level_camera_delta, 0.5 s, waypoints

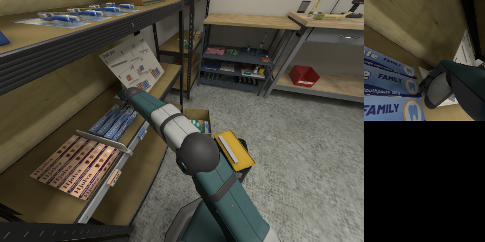R -317 458 526, -22 94 26, -60 -34 72, 0, tips 21 44 80, 18 48 125, 6 43 74. Base. Head 35 49. Camera 1129, 0 75 66, 100 0 0

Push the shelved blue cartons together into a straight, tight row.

R496499492501499500500t501500500i500501500m500500500 E500500
